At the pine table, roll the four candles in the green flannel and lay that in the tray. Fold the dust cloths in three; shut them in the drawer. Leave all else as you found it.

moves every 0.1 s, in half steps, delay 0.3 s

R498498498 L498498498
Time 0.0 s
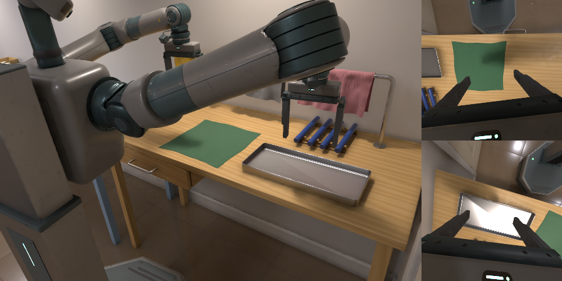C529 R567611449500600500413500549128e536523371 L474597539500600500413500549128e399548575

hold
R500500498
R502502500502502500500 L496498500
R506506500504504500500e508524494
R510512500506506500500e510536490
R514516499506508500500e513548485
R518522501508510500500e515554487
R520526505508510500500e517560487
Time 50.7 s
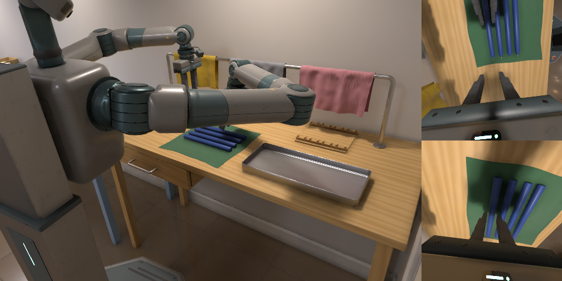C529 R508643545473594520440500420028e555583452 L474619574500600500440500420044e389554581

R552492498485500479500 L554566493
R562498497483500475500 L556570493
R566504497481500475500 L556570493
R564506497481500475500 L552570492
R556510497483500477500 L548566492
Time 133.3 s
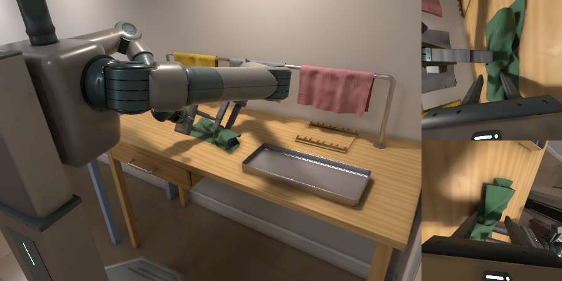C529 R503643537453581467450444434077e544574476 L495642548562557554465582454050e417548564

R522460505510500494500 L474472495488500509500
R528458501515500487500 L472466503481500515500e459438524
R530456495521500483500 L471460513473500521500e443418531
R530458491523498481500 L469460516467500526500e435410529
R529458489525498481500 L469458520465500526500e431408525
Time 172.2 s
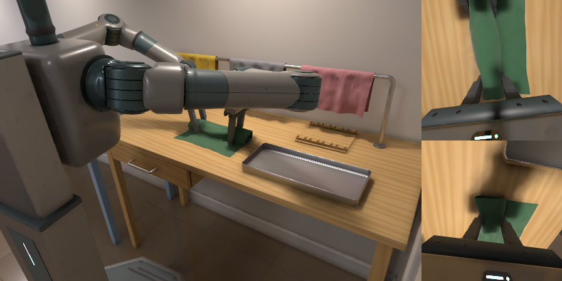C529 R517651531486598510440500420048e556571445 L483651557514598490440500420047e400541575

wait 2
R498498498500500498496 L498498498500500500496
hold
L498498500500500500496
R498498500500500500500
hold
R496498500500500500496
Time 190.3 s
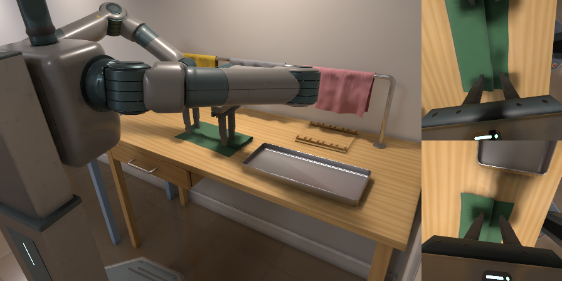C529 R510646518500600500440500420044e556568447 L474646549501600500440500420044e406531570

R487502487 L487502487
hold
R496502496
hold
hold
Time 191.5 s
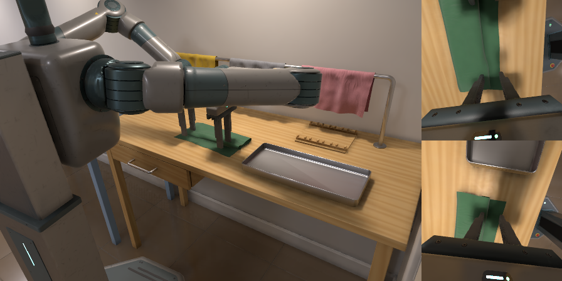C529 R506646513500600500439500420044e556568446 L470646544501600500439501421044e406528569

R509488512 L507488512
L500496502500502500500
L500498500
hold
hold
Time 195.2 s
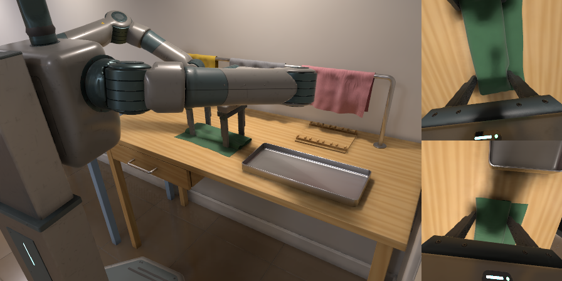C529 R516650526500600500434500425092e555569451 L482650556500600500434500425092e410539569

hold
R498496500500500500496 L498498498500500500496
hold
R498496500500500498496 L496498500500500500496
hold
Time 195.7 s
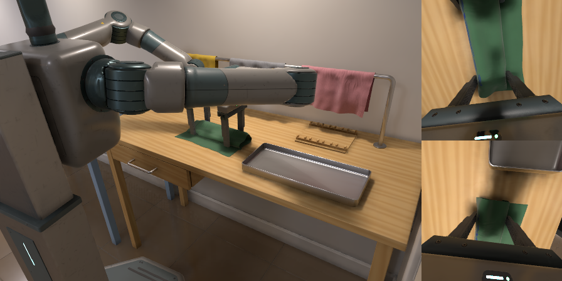C529 R516650526500600500434500425084e555569451 L482650556501600500434500425084e409539569

R498498500500500500496 L496498500500500500496
hold
R498498498500500500496 L498498498500500500496
hold
R496498498500500500496 L498498498500500500496
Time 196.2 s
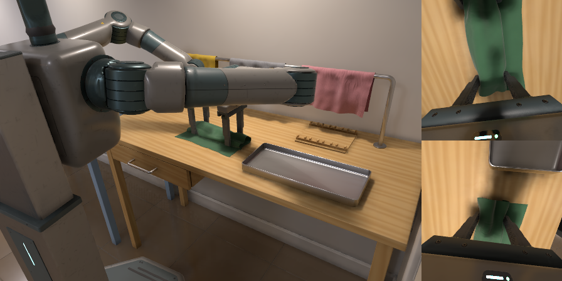C529 R516650526500600500434500425072e555569451 L482650557500600500434500425072e409539569

hold
R498498500500500500496 L498498500500500500496
R498498500
R498498500500500500496 L498498498500498500496
R496498498
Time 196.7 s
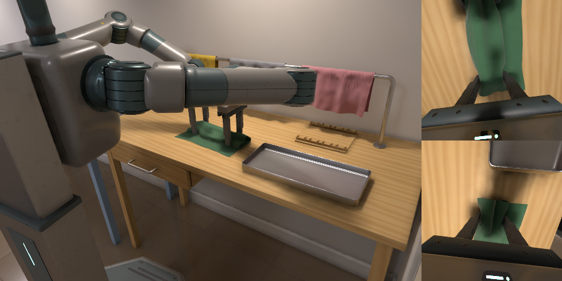C529 R516650526500600500434500425064e555569451 L482650556500600500434500425064e409539569

L496498498
R494498496 L496498498
L496498496
L496498496
R494500496 L496500496
L496500496
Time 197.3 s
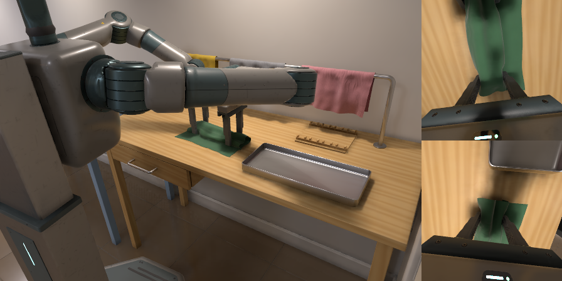C529 R516650526500600500434500425064e555569451 L482650556500600500434500425064e409538569

R494502496 L496500496
L496500496
R494502496 L496502496
R494502496500500500500 L496502496500500500500
R494504494 L496504496
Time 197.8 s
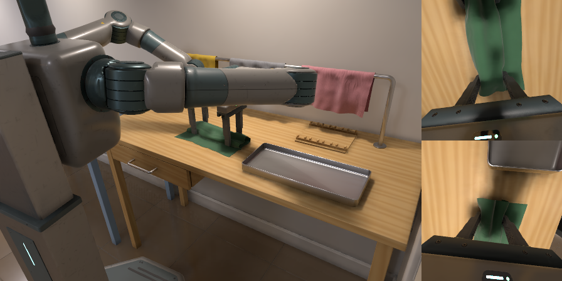C529 R516650525500600500434500425064e555570451 L481650556500600500434500425064e409538569

L496504496e506502496
R494504496500500500505 L496504496
R496498496500500500505 L496498496500500500496
R496498496500500500505
R498498498500500500505 L496498498500500500496
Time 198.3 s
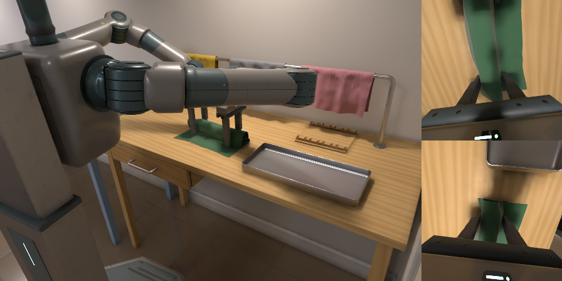C529 R515651524500600500434500425060e555570451 L481651555500600500434500425060e409538569

R498498500500500500505 L496498500500500498496
R498498500500500500505 L496498500500500498496
R498496500500500500505 L496498500500500500496
R498496498500500500505 L498498498500500500496
L498498498500500500496
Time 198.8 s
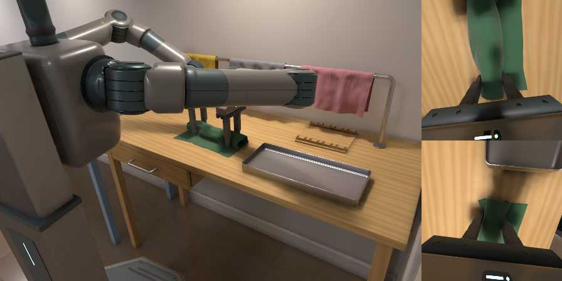C529 R515651524500600500434500425049e555570450 L481651555500600500434500425052e410538569

R498498498 L498498500500500500496
L496498500500500500496
hold
hold
hold
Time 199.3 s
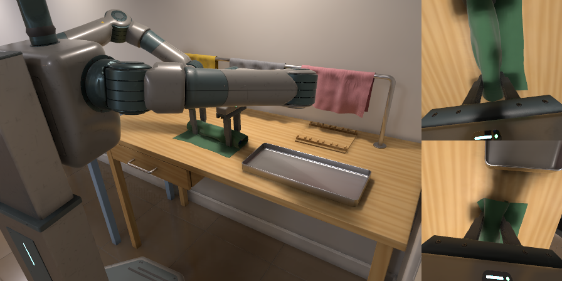C529 R515651524500600500434500425044e555570450 L481651555500600500434500425044e410537569

hold
hold
R498498500
hold
hold
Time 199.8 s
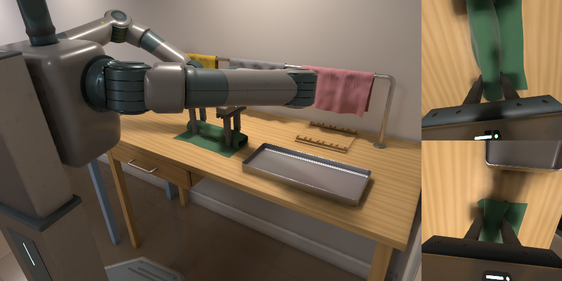C529 R515651524500600500434500425044e555570450 L481651555500600500434500425044e409538569

hold
hold
hold
hold
hold
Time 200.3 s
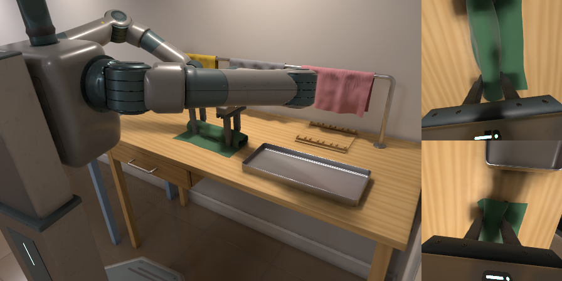C529 R515651524500600500434500425044e555570450 L480651555500600500434500425044e409538569

hold
hold
hold
hold
hold
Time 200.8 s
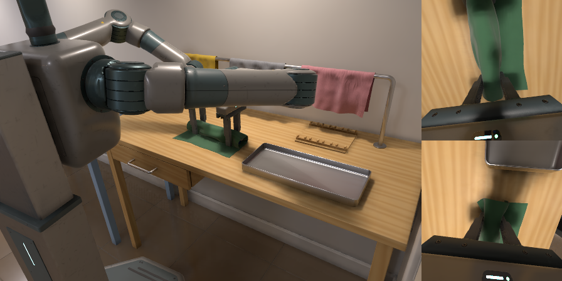C529 R515651524500600500434500425044e555570450 L480651555500600500434500425044e409538569

hold
R498496498 L498496498
R500494500 L500494496
R500492500 L500490496
R500490500 L500490498
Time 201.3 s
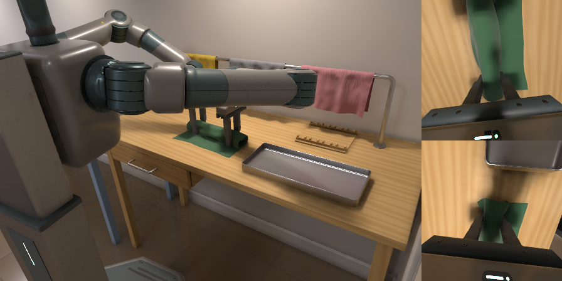C529 R515651524500600500434500425044e555570450 L480651555500600500434500425044e409538569

R498490500 L498490500
R500490502500500500490 L500492502
R502492506500500498490 L502494506
R506496510 L506496508
R506500510500500500505 L506498508
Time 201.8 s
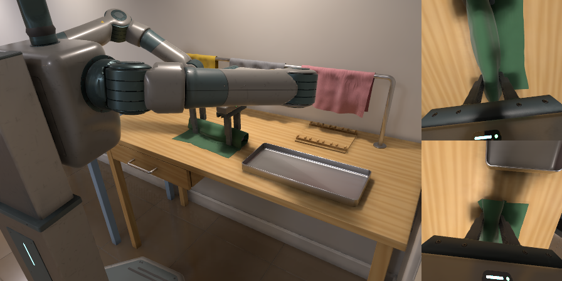C529 R516650524500600500434500425041e555570450 L481650555500600500434500425041e410537569

R504500506500500500500
hold
R498498500500500500497
hold
hold
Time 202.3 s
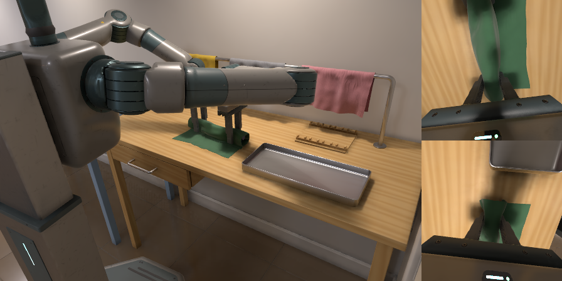C529 R517649526500600500434500425042e555569451 L482649556500600500434500425041e410537569

hold
R498500498500500500508 L498500500500500500508
R496502498 L498502500
R496504498 L498504500
R498506500 L498506498
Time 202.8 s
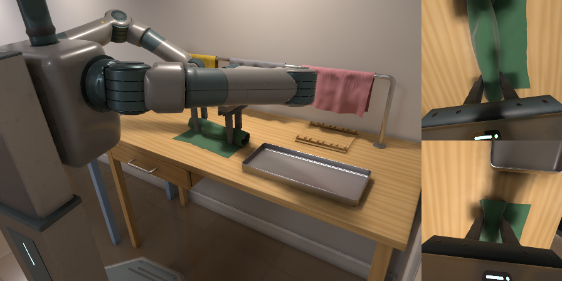C529 R517649526500600500434500425042e555569451 L482649556500600500434500425041e410537569

hold
R498504500 L498504500
R498500502
R500498504 L500500504
R504498508 L504498508
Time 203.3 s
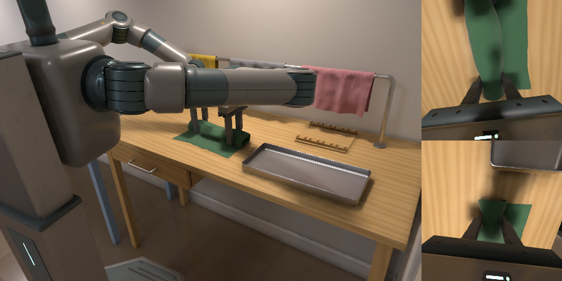C529 R517651526500600500434500425049e555570451 L482650556500600500434500425049e410538568

R508498510 L509498512
R509498512 L509498512
R511498514 L509498512
R511496514 L509498512
R511496514 L509498514
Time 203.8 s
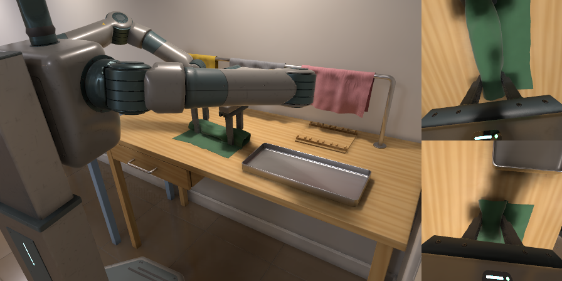C529 R518651527500600500434500425049e555570452 L483651558500600500434500425049e410539568

R509496512 L509498512
R508498510 L509498512
R504498506
hold
hold
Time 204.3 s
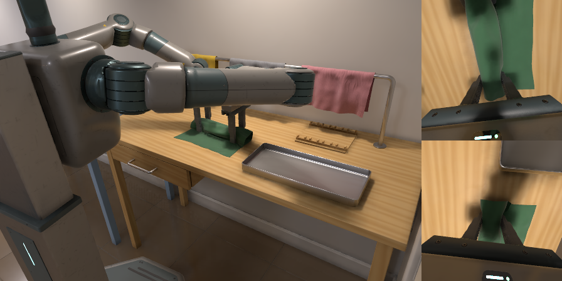C529 R520651530500600500434499425049e554570453 L486651561500600500434500425049e411541568

hold
hold
hold
L498496498
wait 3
R500494502 L500494502
R502490506 L502490506
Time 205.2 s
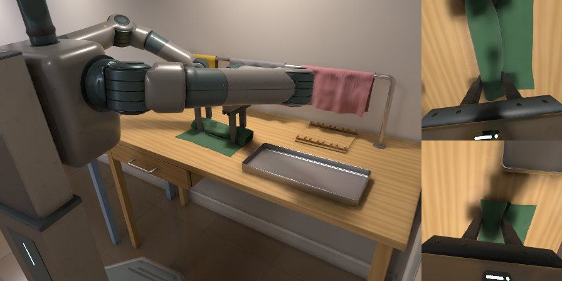C529 R521651531500600500434500425049e554570454 L486651561500600500434500425049e412541568

R504486508 L504486508
R506486510 L504486508
R506486510 L506486508
R504488508 L506488508
R504490506 L504492506
R502494504 L502496504
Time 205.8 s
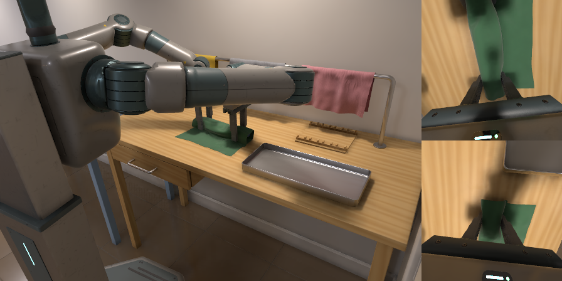C529 R522649532500600500434500425049e554570454 L487649562500600500434500425049e412541568

R500500502 L498502500
R496506500 L496506498
R496510498 L496510498
R496512498 L496512498
R498510498 L498510500
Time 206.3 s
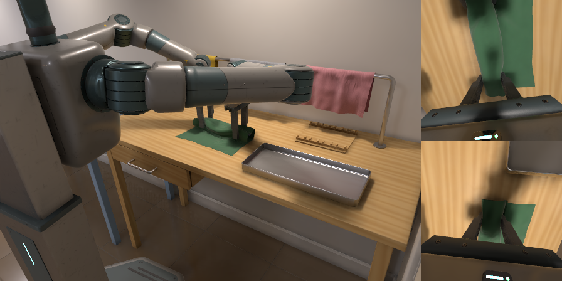C529 R523648533500600500434500425049e554569455 L488648563500600500434500425049e412541567

R498506500 L498506500
R500500502 L500500502
R502492506 L502492506
R504488508 L504488508
R506486508 L506486508
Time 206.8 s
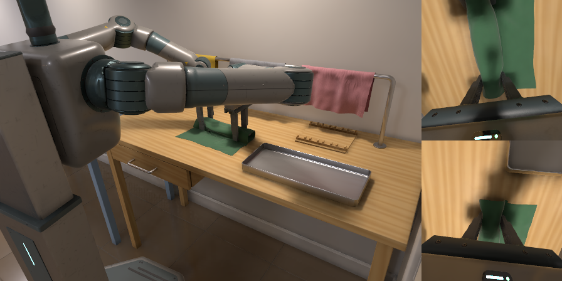C529 R523650533500600500434500425049e554570455 L488650563500600500434500425049e413543567

R506486508 L506488508
R506486508 L504488508
R504490508 L504492506
L502494504
hold
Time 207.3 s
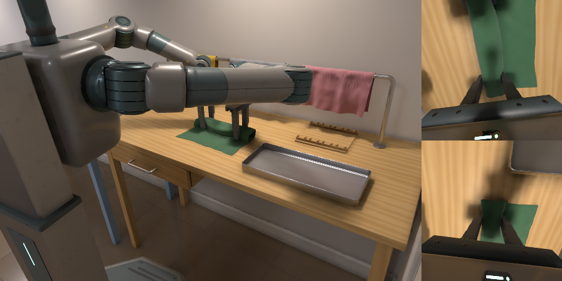C529 R524649534500600500434499425049e554569456 L490649565500600500434500425049e413543567

hold
R498496500 L498498500
R498496500502500498500
hold
hold
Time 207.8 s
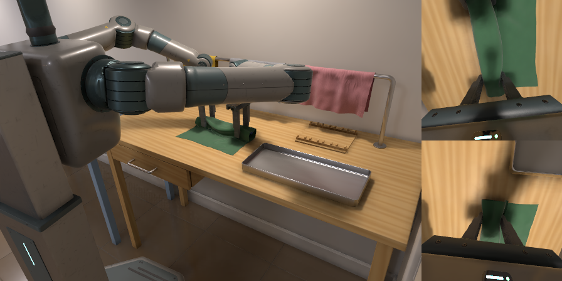C529 R525648536500600500434500425049e553569456 L490648566500600500434500425049e413543567

R498498498500500500500
hold
hold
R498498500
hold
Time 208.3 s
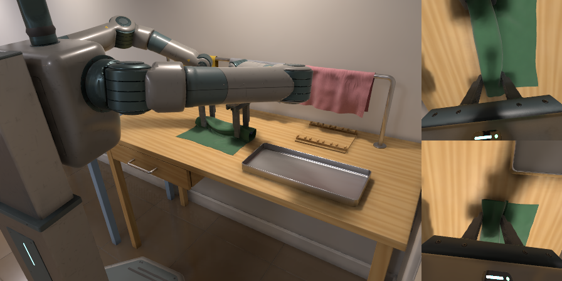C529 R525648536500600500434500425049e554569456 L491648566500600500434500425049e413543567

hold
hold
R498502498 L496502500
R498506498 L496506500
R498510498 L496510498
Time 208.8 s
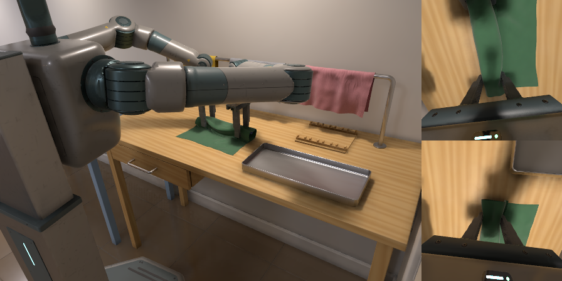C529 R525648536500600500434500425049e553569456 L491648566500600500434500425049e413543567

R498512500 L498512498
R496510498 L498510498
R494506496 L496506496
R492500494 L494502494
R492498492 L490498492
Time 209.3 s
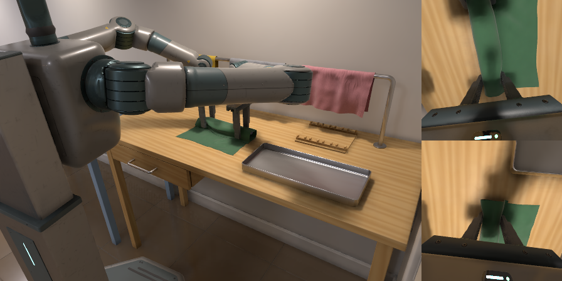C529 R525650536500600500434500425049e553570456 L490649566500600500434500425049e413544567

R490494490 L490494490
R489490488 L488488491
R489486488 L490486490
R490486490 L490486490
R490486490 L489488488
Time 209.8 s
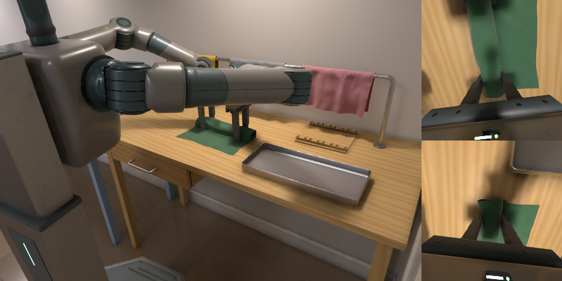C529 R524650535500600500434500425049e553570455 L490650565500600500434500425049e413544567

R492488492 L492490490
R496492496 L496492496
R500496502 L500496502
R502502504 L500502504
R500506504 L500506502
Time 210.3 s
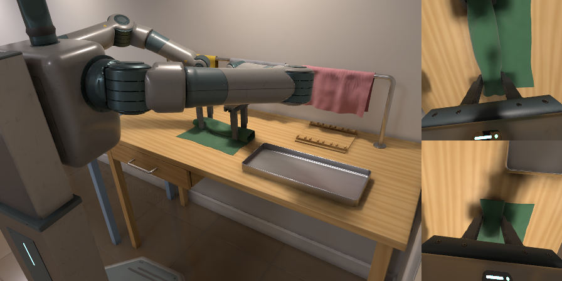C529 R523648533500600500434500425049e554569454 L488648563500600500434500425049e412541568

R498510500 L498510500
R498512500e498504504 L498510500
R496510498e498500506 L496510498
R496506496 L496508496
R492502492 L492504492
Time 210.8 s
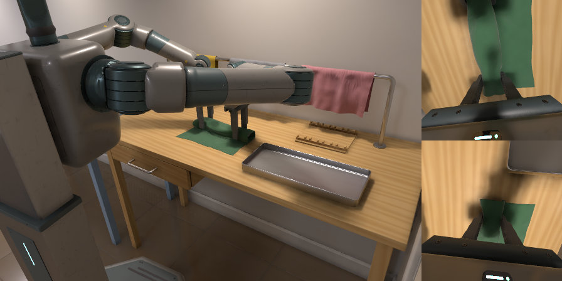C529 R523649533500600500434500425049e554570455 L488649563500600500434500425049e412542568

R492498490 L492498490500500500497
R490492490 L489494488500500500490
R490488490 L489490488
R490486490 L490486490500500500505
R490486490 L490484490e500486498
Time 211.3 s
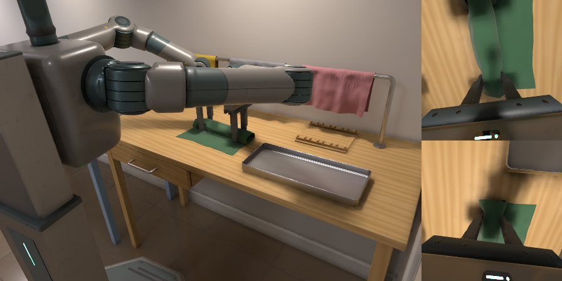C529 R522651533500600500434500425049e554570454 L488650563500600500434500425047e412543568

R490488490 L490484490
R492488490 L492488492
R496492496 L494494496
R500496502 L498498502
R502502504 L500502504
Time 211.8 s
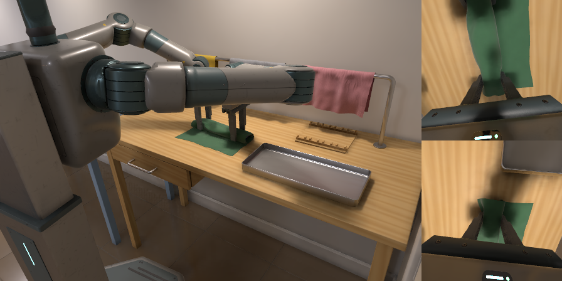C529 R521649531500600500434500425049e554569453 L486648561500600500434500425049e411540568

R500506504 L500506504
R500510500 L500510500
R498512500 L498512498
R496510498 L496510496
R494506496 L494506496
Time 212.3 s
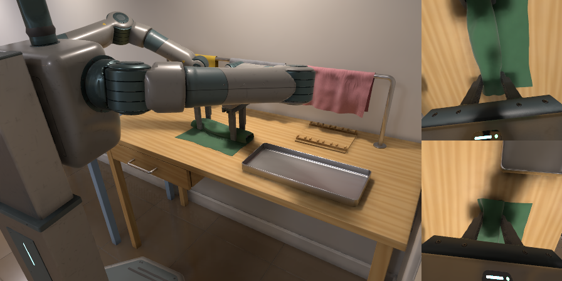C529 R521648531500600500434500425049e554569453 L486648561500600500434500425049e411540568

R492502492 L492502494
R492498490 L492498492
R491494488 L490494490
R490490490 L489490488
R490488490 L490488490
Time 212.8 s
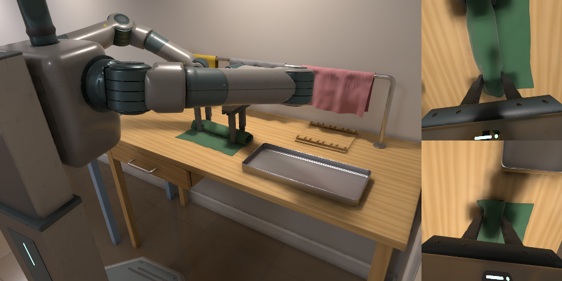C529 R521650530500600500434500425049e554570453 L486650561500600500434500425049e412541568

R490486490 L490486490
R490486490 L490488490
R490488490 L490488490
hold
hold
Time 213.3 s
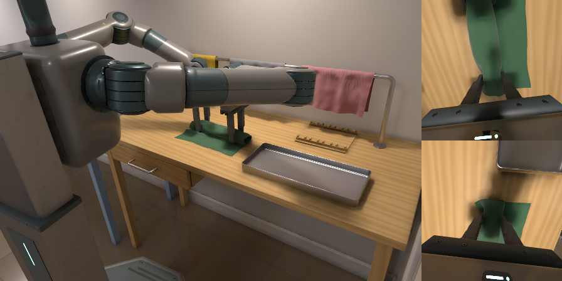C529 R519649529500600500434500425049e555570452 L484649559500600500434500425049e411539568

hold
hold
R500500502 L500502500
R502504504 L500504502
R502508504 L502510504
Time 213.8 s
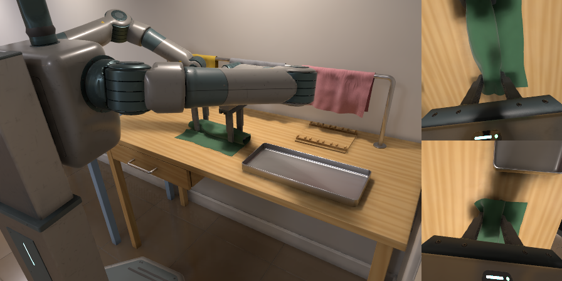C529 R518648527500600500434500425049e555569452 L483648558500600500434500425049e410537568

R502512504 L502510506
R502510506 L504510506
R504508508 L504508508
R506504510 L506506510
R509502512 L509502512
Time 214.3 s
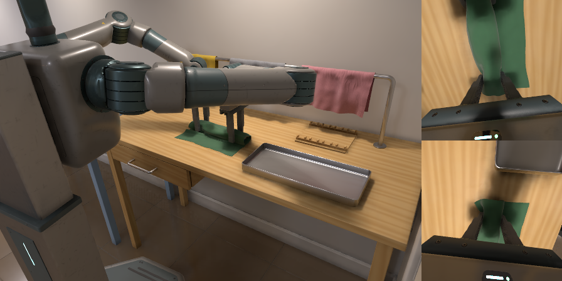C529 R519649528500600500434500425049e555570452 L484649558500600500434500425049e411539568

R511498516 L511500514
R513498515 L511498514
R511498514 L511498514
R511496512 L509496512
R506494510 L509494512
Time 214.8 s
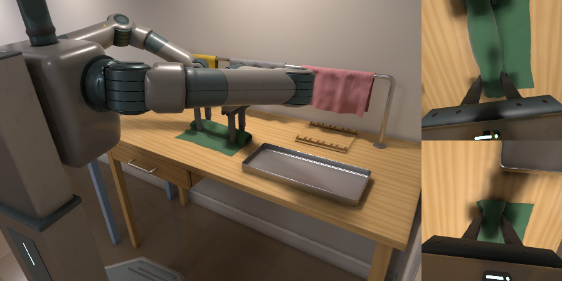C529 R521651530500600500434500425049e554570453 L486650561500600500434500425049e412541568

R506490510 L506490510
R506488510 L506488508
R506486510 L506486508
R504486508 L504486508
R504488508 L504488508
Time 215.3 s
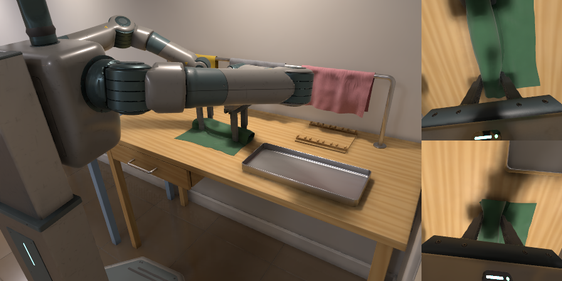C529 R523650533500600500434500425049e554570455 L488650563500600500434500425049e413543567

R502490506 L502492506
R502494504
R498500500 L498500500
R498506498 L496506498
R496510496 L496510498
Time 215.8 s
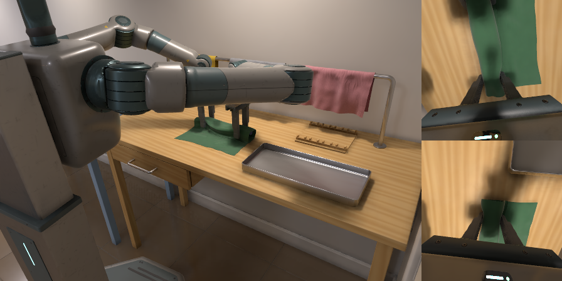C529 R524648535500600500434500425049e554569456 L490648565500600500434500425049e413542567

R496512498 L496512498
R498510498 L498510498
R498506500 L498508500
R500498502 L500500502
R502492506 L502494506
